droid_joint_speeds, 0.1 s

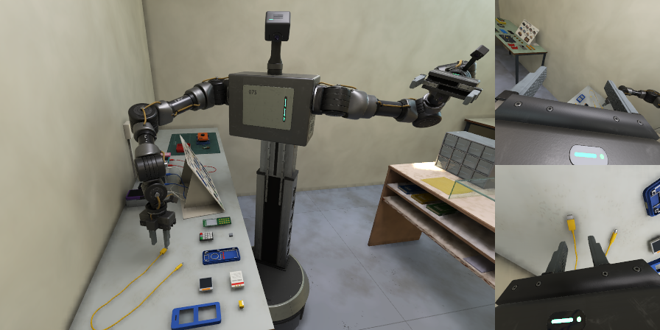R joints 81 23 -110 74 -61 -4 132, 590 -224 67, 7 2 -100, -17 99 1, 40. L joints 109 120 -64 126 -40 27 -65, 349 519 612, 91 -41 -11, -38 -90 20, 110. Torso joints 855. Base. Camera 1130 327 696, -84 -34 -41, -39 92 2

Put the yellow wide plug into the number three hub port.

[-0.20, -0.02, 0.00, -0.11, 0.03, -0.14, 0.19, 0.75, 0.00, 0.00, 0.01, 0.01, 0.00, 0.00, 0.01, 0.00, -0.001, 0.000, 0.000, 0.00]
